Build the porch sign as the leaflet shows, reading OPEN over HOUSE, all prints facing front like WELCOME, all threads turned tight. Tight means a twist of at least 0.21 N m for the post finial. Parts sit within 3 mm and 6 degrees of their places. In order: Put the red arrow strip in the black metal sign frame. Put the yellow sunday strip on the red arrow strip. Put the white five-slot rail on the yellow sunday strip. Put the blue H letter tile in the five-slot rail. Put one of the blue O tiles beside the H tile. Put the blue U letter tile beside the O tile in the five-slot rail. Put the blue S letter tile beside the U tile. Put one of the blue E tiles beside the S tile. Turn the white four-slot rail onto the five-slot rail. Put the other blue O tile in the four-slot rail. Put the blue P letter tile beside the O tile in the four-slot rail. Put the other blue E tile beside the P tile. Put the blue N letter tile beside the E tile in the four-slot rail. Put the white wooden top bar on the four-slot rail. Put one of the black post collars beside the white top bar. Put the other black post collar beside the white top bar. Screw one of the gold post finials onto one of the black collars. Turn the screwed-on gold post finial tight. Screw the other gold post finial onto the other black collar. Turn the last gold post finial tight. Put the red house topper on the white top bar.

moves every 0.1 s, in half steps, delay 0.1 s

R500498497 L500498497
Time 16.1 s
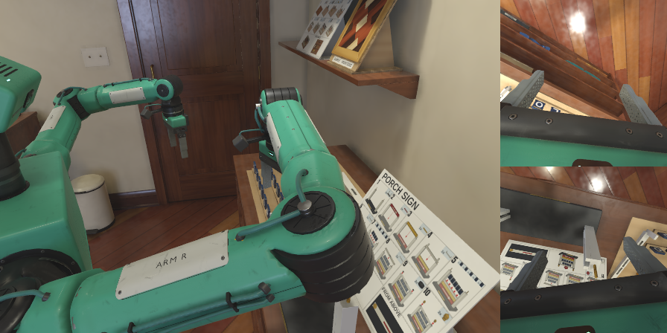C527 R509604415500600500452500587110e511562323 L428614511500600499451500587110e339573529

R500494497 L500494497
R500486497e500488503 L499484499e503486500
R497472497e501474501 L497472497e503472500
R497460497e501462501 L498460496e504460501
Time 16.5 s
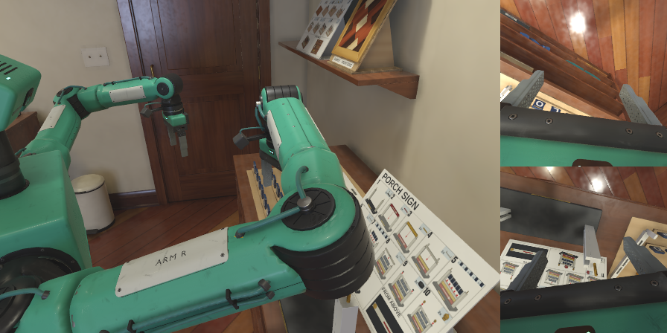C527 R509602415500600500452500587110e511561323 L428611511499600499451501587110e339572529

R498452496e500458503 L498450496e506454500
R500446497e500456503 L500444497e506454500
R500448497e500458503 L500448497e506454500
R499454499e500460503 L500454497e504456501
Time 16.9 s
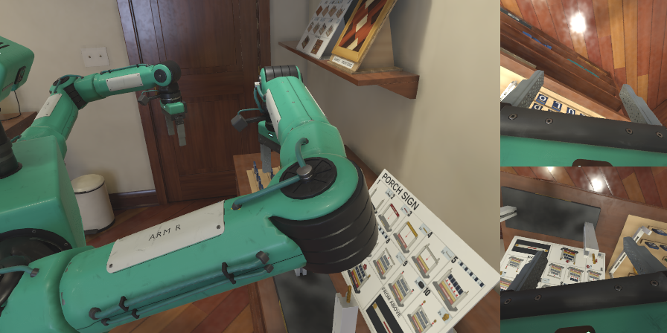C527 R509592415500600500452500587110e510552323 L428601511500600499451501587110e339563529

R500458497e500462503 L499456499e503458500
R498460496e500462503 L499458499e504460501
R498460496e501462501 L498458496e504458501
R499458499e503460503 L498456496e504456501
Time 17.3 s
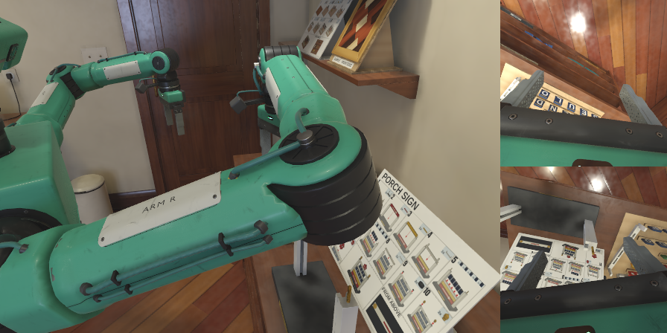C527 R509583415500600500452500587110e510543323 L428592511499600499451501587110e339554529

R499454499e500456503 L500454497e504454501
R498456496e500458503 L499456499e504454501
R498454496e501458501 L499454499e504454501
R500454497e500458503 L498454496e504454501
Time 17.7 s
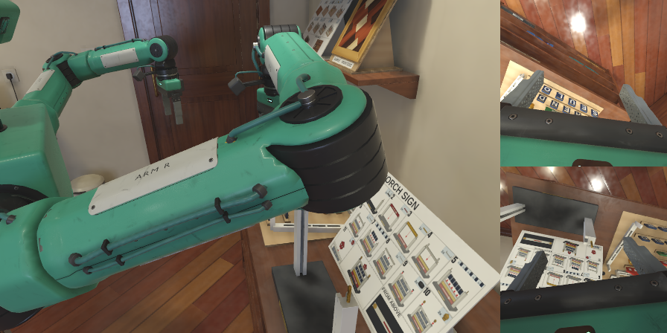C527 R509574415500600500452500587110e510534323 L428583511499600499451501587110e339545529

R500454497e500458503 L498454496e506454500
R498460496e501462501 L498460496e504458501
R497470497e503466503 L500468497e504460501
R499484499e503480503 L500482497e504476501
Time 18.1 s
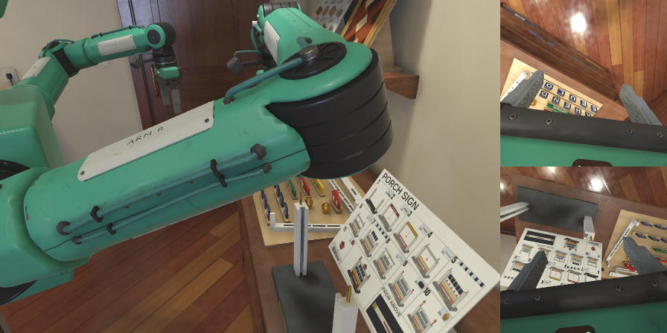C527 R509565415500600500452500587110e511524323 L428575511499600499451501587110e339536529

R500494497 Le504492501
hold
hold
hold
B501501500
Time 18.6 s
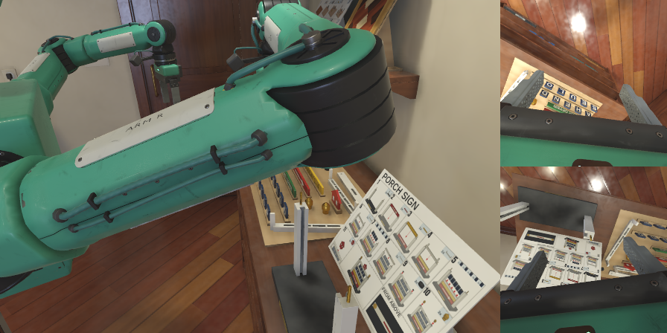C527 R509564415500600500452500587110e511522323 L428574511499600499451501587110e339533530

B504506501
B509514504
B516524506
B522534508
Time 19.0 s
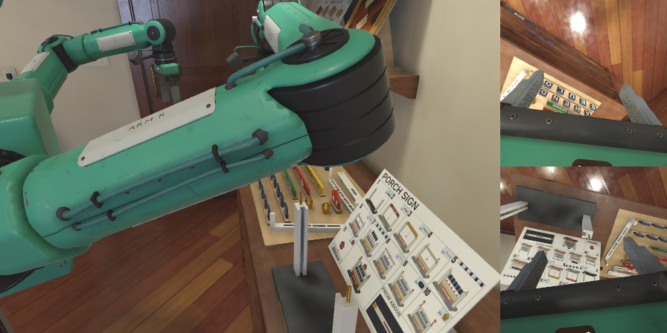C527 R509564417500600501451499587110e511522327 L428573513499600500451500587110e338533533

B527542510
B531549512
B534553513
B536556514
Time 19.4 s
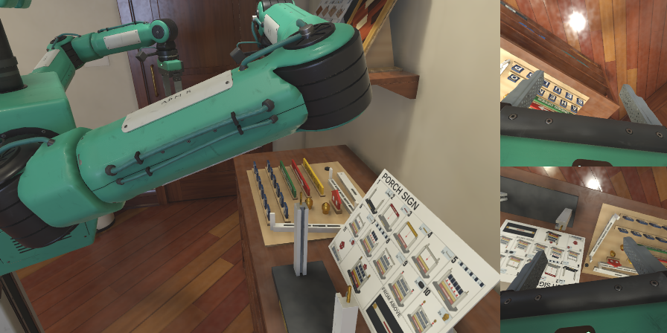C527 R509564442500600500449500586110e514522351 L425574536499600499448500585110e335533552

B536557514
B535556513
B534553513
B531548512
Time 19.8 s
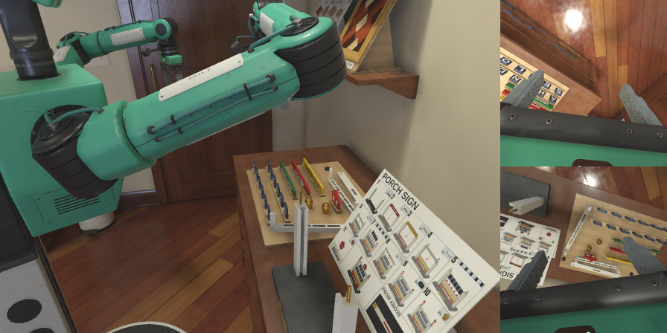C527 R507564476500600500445500584110e516522384 L420574566500600499445501583110e329533578

B527542510
L500496492 B522534508
B516525507
B510515504
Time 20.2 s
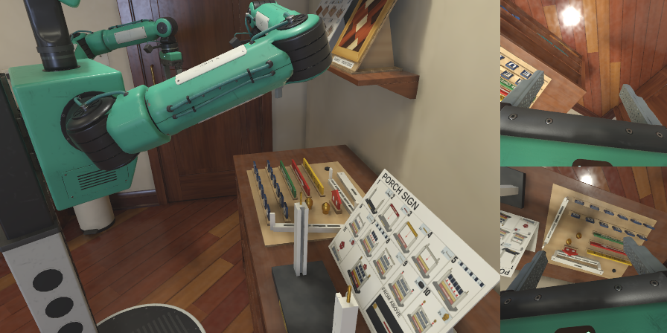C527 R505564502500600500443500582110e516522410 L415574589500600499442501582110e324533598

B505507502
B506506502
B512513504
B520523506
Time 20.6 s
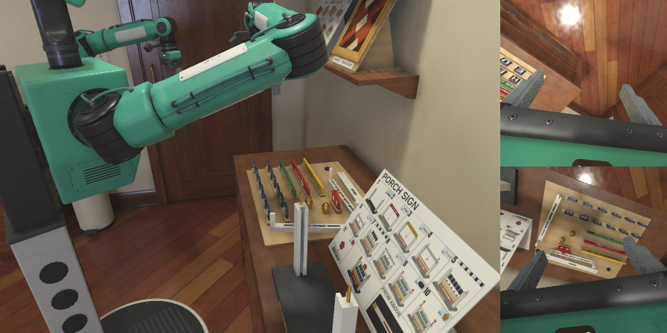C527 R504564508500600500442500581110e517522417 L413573594500600499441500581110e322533603

B527532508
B533539510
B538544512
B541548513
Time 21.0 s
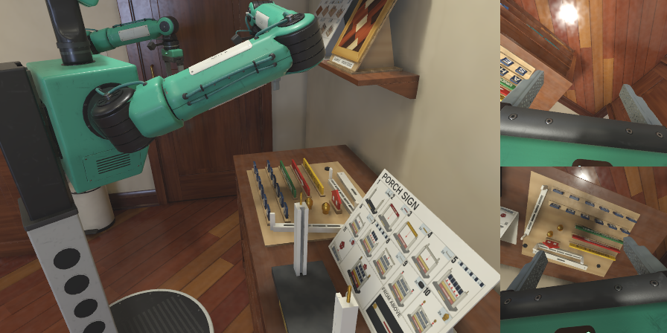C527 R504564528500600500440500580110e519522437 L412574612499600499440500580110e320533619

B543551514
B544551514
B543550513
B540547513
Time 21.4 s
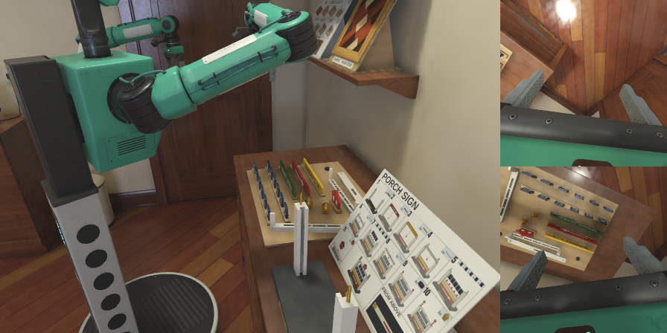C527 R503564560500600500437500578110e521522470 L407573641500600499436501577110e315533644

B536542512
B530535510
B524528507
B517519505
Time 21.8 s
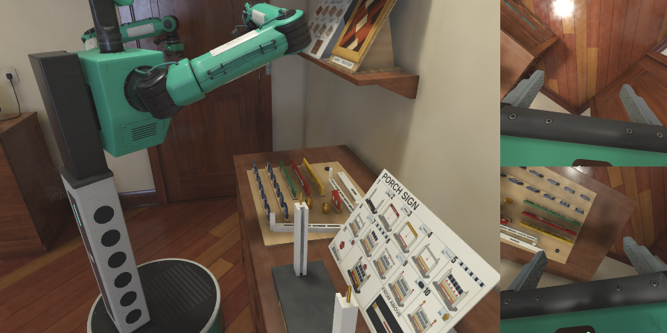C527 R501564589500600500434500575110e522522498 L402574666500600499434501575110e310533665

B509510503
hold
hold
hold
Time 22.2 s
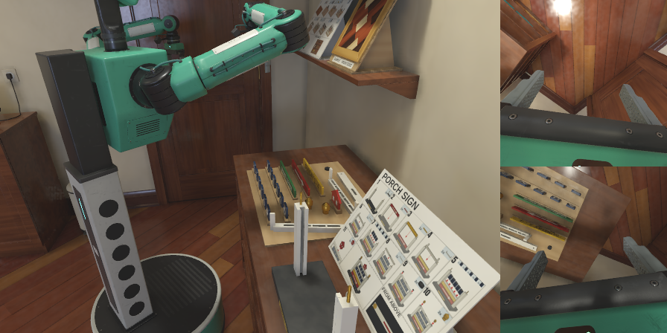C527 R500564597500600500434500575110e522522507 L401574673500600499433501574110e309533672

hold
hold
hold
hold
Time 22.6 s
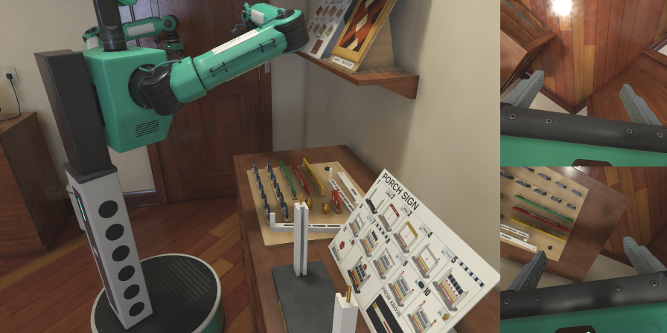C527 R500564597500600500434500575110e522522507 L401574673500600499433501574110e309533671

hold
hold
hold
R508514491
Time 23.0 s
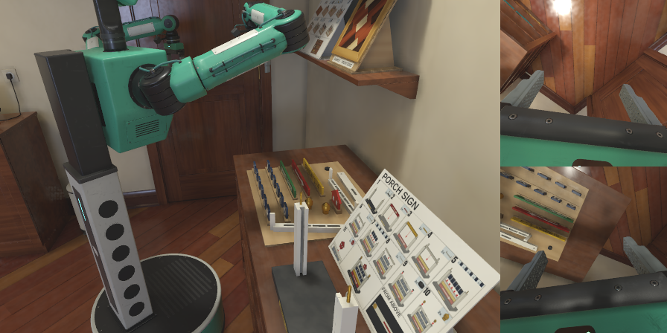C527 R500564596500600500434500575110e522522507 L401573673500600499433501574110e309533671

R515532484500504500500
R523550475500516500500
R528560471500526500460
R530562471500534500460
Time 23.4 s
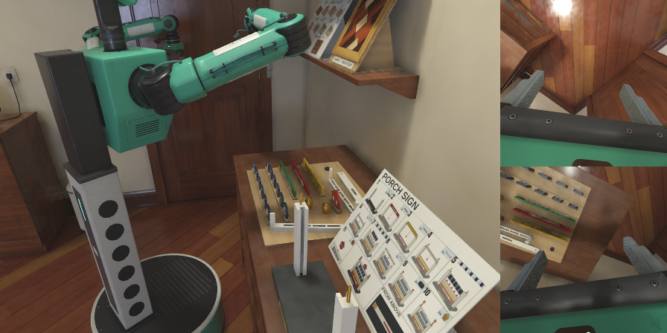C527 R503570594500600500437500578110e524525504 L401574673500600499433501574110e309533671

R528558474500538500460
R525554474500540500460
R523550475500540500460e506518476
R522548477500538500480e505514480
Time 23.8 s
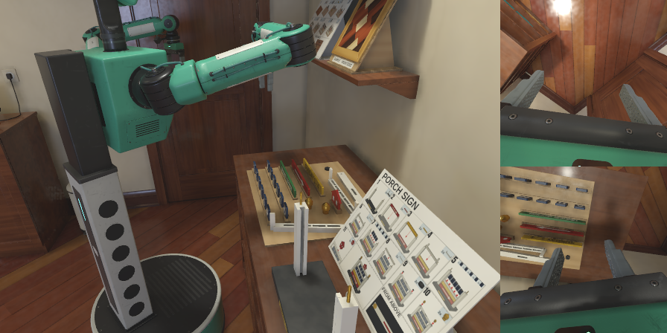C527 R509583589500600500460500592048e527531498 L401574673500600499433501574110e309533671

R522544480501538499500
R519542480501538499500
R519542480500538500500
R519542480500540500500
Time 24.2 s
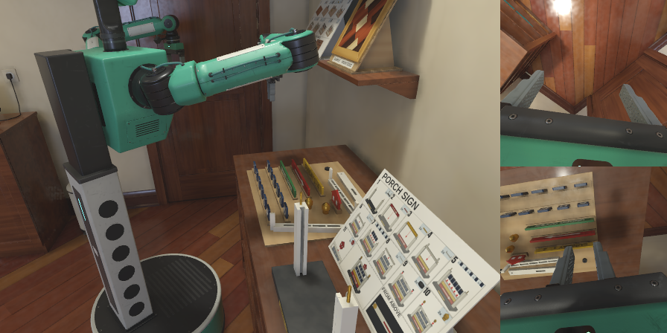C527 R514593585500600500488500599028e528534493 L401573673500600499433501574110e309533671

R518540481500540500500
R518538481500538500500
R519538483500538500500
R518538481500538500500
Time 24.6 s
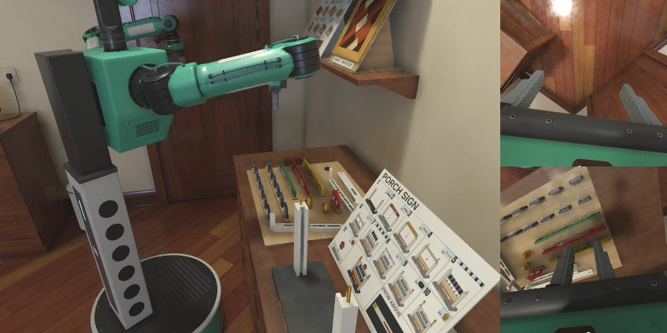C527 R518602582500600500517500599028e529538490 L401573673500600499433501574110e309533671

R518536481501538499500e501510490
R518538481501538499500
R518538481500540500500
R518538481500540500500
